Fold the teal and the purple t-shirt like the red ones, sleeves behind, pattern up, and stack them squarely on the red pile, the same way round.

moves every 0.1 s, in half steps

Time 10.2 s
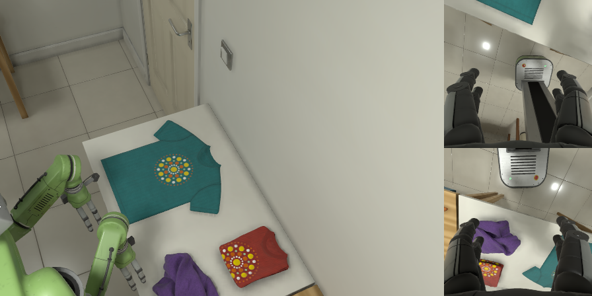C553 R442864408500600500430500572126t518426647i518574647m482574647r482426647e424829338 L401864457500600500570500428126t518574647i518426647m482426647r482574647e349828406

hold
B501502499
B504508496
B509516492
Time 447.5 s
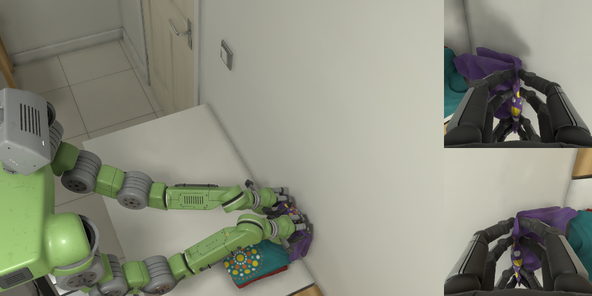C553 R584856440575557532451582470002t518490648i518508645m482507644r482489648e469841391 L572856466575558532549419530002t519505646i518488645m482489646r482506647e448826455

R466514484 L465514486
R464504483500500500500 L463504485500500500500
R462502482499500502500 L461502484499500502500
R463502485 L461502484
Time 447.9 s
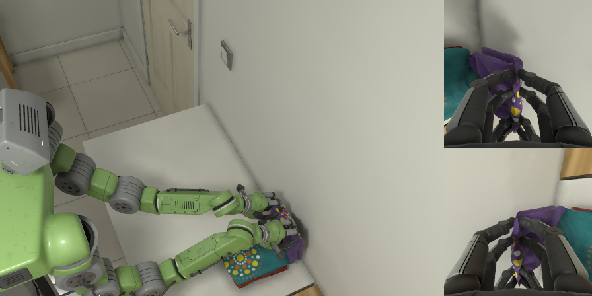C553 R577858436575558532450581470002t518490648i518508646m482507644r482489648e463845388 L564858462575558531550419531002t519505646i518488645m482489646r482506647e442831454

R463504485498500504500 L463504485499500502500
R463504485 L463506485498500504500
R464506483498502504500 L463508485498500504500
R464510483 L463508485
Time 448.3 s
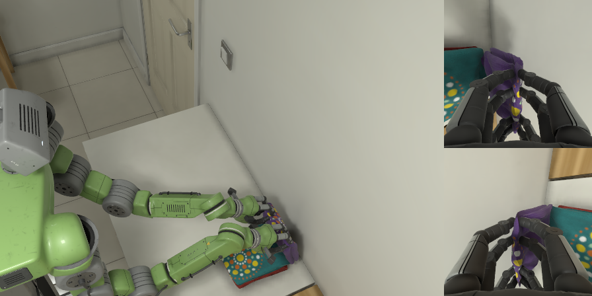C553 R569859433574560531448580469002t518491648i518508646m482507644r482489648e457848386 L557860459574560531552420531002t519505646i518488645m482489646r482506647e436835453

R465508486498500504500 L466508484499500502500
R465510486 L465510486498500504500
R466510484498500504500 L465510486498500504500
R466514484 L465514486498500504500
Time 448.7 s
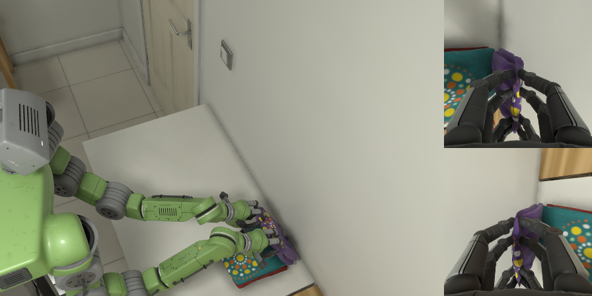C553 R562862429572562530446578468002t518491648i518508646m482507644r482489648e451850383 L550862456572562530554422532002t519505646i518488645m482489646r482506647e431838452

R466516487497500503500 L466516484498500504500
R466518487497500503500 L467518485498500504500
R467518485497500505500 L468518488497500505500
R469518486497502505500 L466520487497500505500
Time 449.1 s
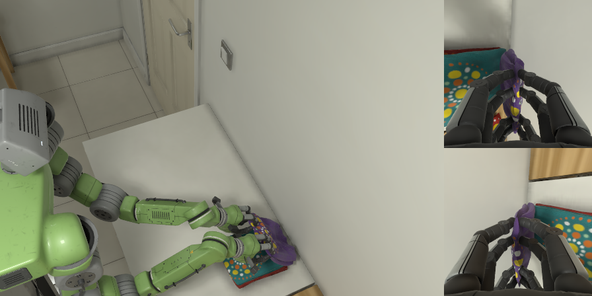C553 R556866426570565529444576467002t518491648i518508646m482507644r482489648e445851381 L543866453570565529557425533002t519505646i518488646m482489646r482506647e426841452

R468520488497502505500 L469520486498500504500
R470520488498500504500 L470522488498500504500
R471522487498500504500 L470522488497502505500
R471524487497500505500 L471522487497502505500
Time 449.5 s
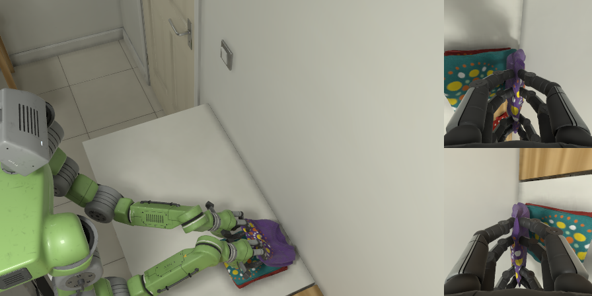C553 R550871423568568527441573466002t518491648i518508646m482507644r482489648e440853378 L537871450568568527559427534002t519505646i518488646m482489646r482506647e422844452

R472526489497500505500 L473524487498500504500
R474528490497500505500 L474526490498500504500
R474526490 L474528490497500505500
R475528488498502504500 L474528490
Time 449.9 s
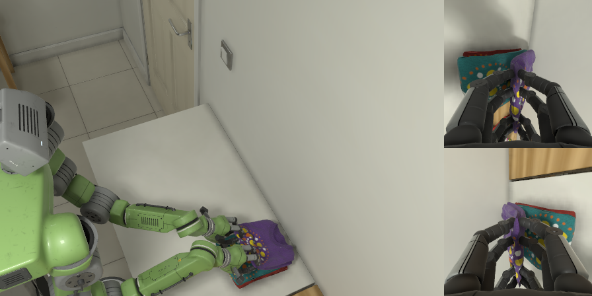C553 R545877421566570526439571465002t518491647i518508646m482507644r482489648e435854376 L532877447566571526562430535002t519505646i518488646m482489646r482506647e418845452

R475528488497502505500 L475528488498500504500
R474528490 L475528488498500504500
R476528491498500504500 L476528491498502504500
R478526490 L477526492498502504500
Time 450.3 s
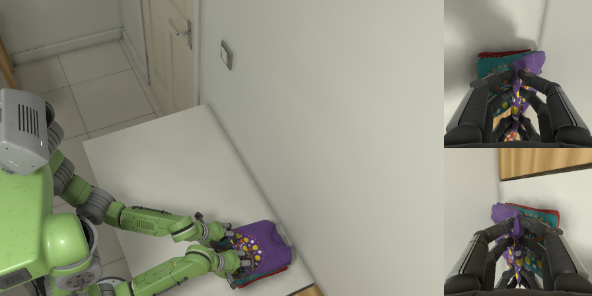C553 R540884419564573525436569464002t518491647i518508646m482507644r482489647e430854374 L527884445564573525564431535002t519505646i518488646m482489646r482506647e414847452

R482524492499500502500 L479526493
R484522492499500502500 L483524494497500501500
R485520495499500502500 L485520493
R486516496499500502500 L487514494499500502500
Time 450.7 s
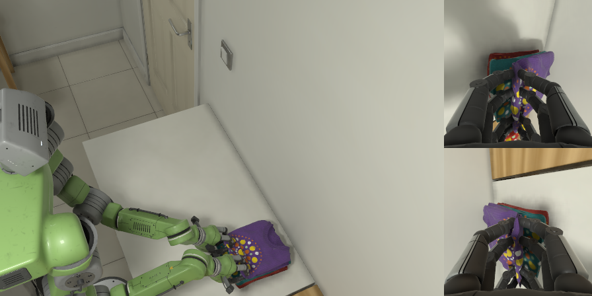C553 R537889417563573525436567464002t518491647i518508646m482507644r482489647e427855373 L524889443563574524564433536002t519505646i518488646m482489646r482506647e412849453

R488512497 L488512497
R491510496 L492510498i500539474
R495506497 L494506499
R496502500499500502500 L494504499
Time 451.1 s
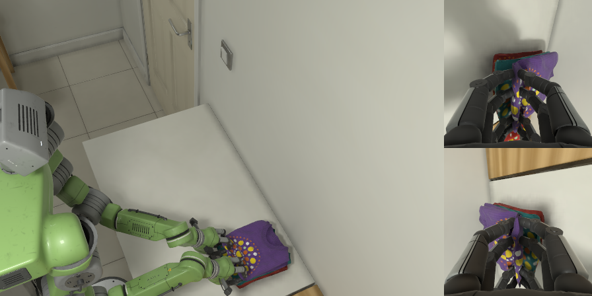C553 R536891416563574525435567464002t518491647i518508646m482507644r482489647e425855372 L523891443563574524565433536002t519505646i518488646m482489646r482506647e411849453

R496500500 L496502500
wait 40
Rt500530481i500462474m500465477r500541471 Lt499474483i500538476m500540474r500461470
Rt500519488i500475485m500478487r500528482 Lt499485490i500526486m500527485r500474482
Rt500500497i500498497m500500499r500505495 Lt499504498i500505497m500505497r500499495
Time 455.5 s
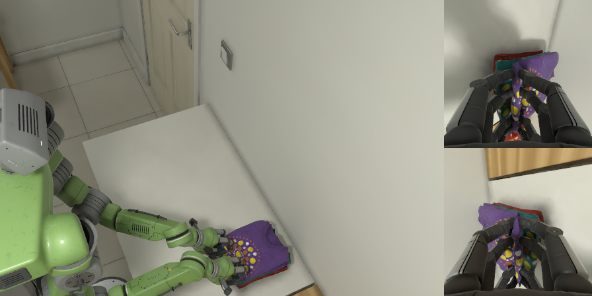C553 R535891416562574525435567464003t518489647i518508645m482507644r482489647e425855372 L523891443563574524565433536002t519506646i518488645m482489646r482507647e411849453

Rt501490499i500512501m500513502r500491499 Lt500515501i500492501m500491501r500514499
Rt501489500i500514502m500515503r500489500 Lt500515501i500489502m500488501r500515500
Rt500490500i500514501m500514502r500488500 Lt500513501i500488502m500488501r500514501
Rt500496500i500506501m500506501r500495500 Lt500504500i500495500m500495500r500506500
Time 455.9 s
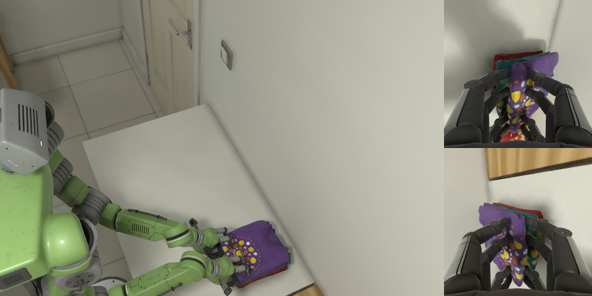C553 R535891416562574524435567464029t518478646i518522646m482522647r482478646e425855372 L523891443563574524565433536029t519523646i518478647m482478647r482522646e411849453

Rt499500500i500501500m500501500r500499500 Lt500499500i500499500m500499500r500501500
Rt500501500i500498500m500498500 Li500504499m500503499r500497499
Rt500501500r500501500 Lt500494498i500510497m500510497r500490497
Lt500490497i500516495m500516495r500484495
Lt500492497i500512496m500512496r500488496
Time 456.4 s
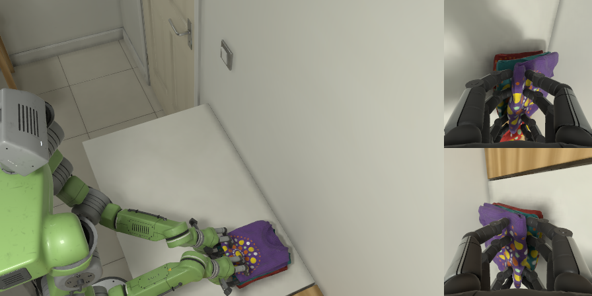C553 R535891416562574524435567464027t518479646i518521647m482521647r482478646e425855372 L523891443563574524565433536014t519516645i518487644m482486644r482514644e411849453

Lt500497499i500505499m500505499r500495499
Lt500500501i500499502m500500502r500500502
Lt500501501i500498502m500498502r500502502
L496498500t500501501i500498501
R494498499 L492498498i500499501r500501501
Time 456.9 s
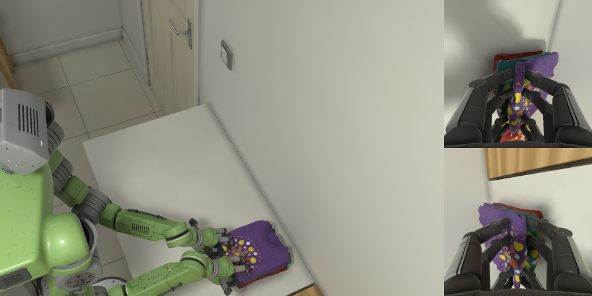C553 R535891416562574525435567464027t518479646i518521647m482521647r482479646e425855372 L522891443563574524565433536012t519515645i518488645m482487645r482513645e410849453

R488498497 L489498495i500499501m500499501r500501501
R485498493 L487496494i500499501m500498501r500502501
R482496492 L484494492t500500501
R478494490 L478494490i500499500
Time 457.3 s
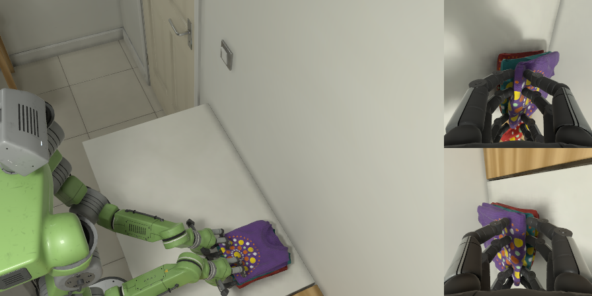C553 R532890415562574525435567464027t518479646i518521647m482521647r482479646e423855371 L520890441563574524565433536013t519516646i518487646m482486646r482515646e409850453

R476492491 L474494490
R474492490 L474492490
R476490489 L477490492t500501500i500497500m500498500r500502500
R478488490 L478486490t500505500i500493500m500493500r500506500
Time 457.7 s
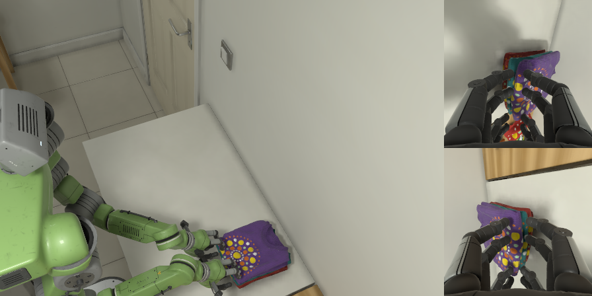C553 R528889413562574525435567464027t518479646i518521647m482521647r482479646e418854370 L515889439563574524565433536016t519516646i518485646m482485646r482516646e405851453

R479482493 L480484491
R481480493 L482480492i500495501
R482478492 L482478492i500498501
R482478492 L479478493
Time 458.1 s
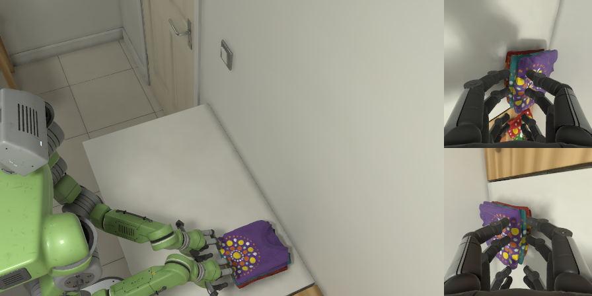C553 R524885411562574525435567464027t518479646i518521647m482521647r482479646e415853368 L511885437563574524565433536026t519521646i518479647m482479646r482521646e403850454

R481478493 L481478493
R483478494 L483478494499500502500
R483478494 L483480494
R483478494497500501500 L483478494499500502500
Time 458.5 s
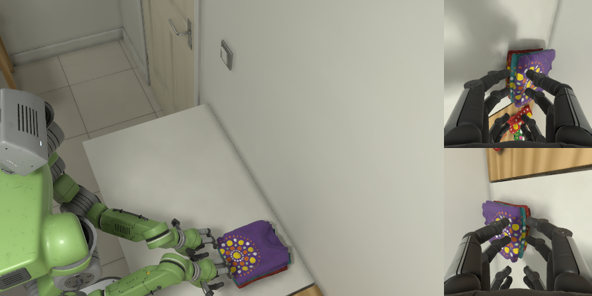C553 R520880409562574524435566463027t518479646i518521647m482521647r482479646e412852367 L508880436562575524566434537026t519521646i518479647m482479646r482521646e401850454

R482478496498500504500 L483478494499500502500
R482476496498500504500 L482476496498500504500
R482478496498502504500 L484476497497500505500
R483476499498502504500 L484476497497500505500
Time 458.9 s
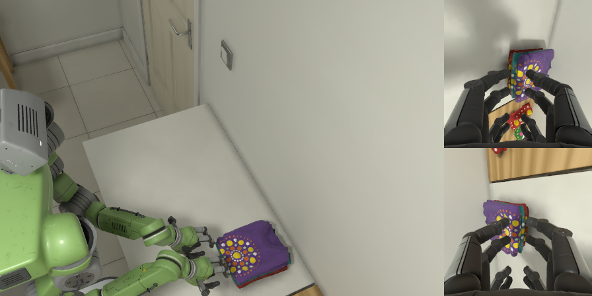C553 R517876409561576523433564463027t518479646i518521647m482521647r482479646e411851367 L504876435560577523567436537026t519521646i518479647m482479646r482521646e401849454

R483476499497500505500 L483476499498500504500
R485476500497500505500 L483478499497500505500
R487476500497500505500 L485478500497500505500
R487480500497500505500 L488478501497500505500
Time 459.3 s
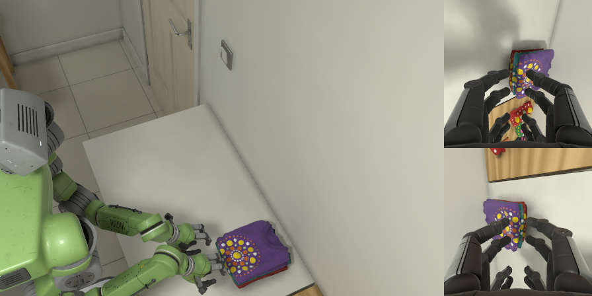C553 R514871408557579522430561462027t518479646i518521647m482521647r482479646e412850367 L501871434557579521570439538026t519521646i518479647m482479646r482521646e401848454

R489484499497500505500 L491482500
R491488500 L491488500498500504500
R493492501497500501500 L493492501
R496494500 L495494502
